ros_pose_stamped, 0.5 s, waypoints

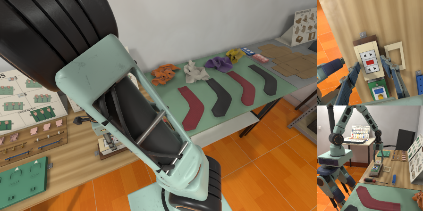R 371 192 78, 0 0 -100, 100 2 0, 66. Base. Camera -8 106 688, 60 -25 -76, -38 -93 0
pose: {position: {x: 0.3706, y: 0.1923, z: 0.0778}, orientation: {x: -0.701, y: -0.713, z: -0.002, w: 0.000}}
gripper: {position: 0.0658}
base: {forward: 0.0000, left: 0.0000, turn_left: 0.000}

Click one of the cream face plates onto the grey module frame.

pose: {position: {x: 0.3705, y: 0.1921, z: 0.0623}, orientation: {x: -0.701, y: -0.714, z: -0.002, w: 0.000}}
gripper: {position: 0.0566}
base: {forward: -0.0001, left: 0.0000, turn_left: 0.000}
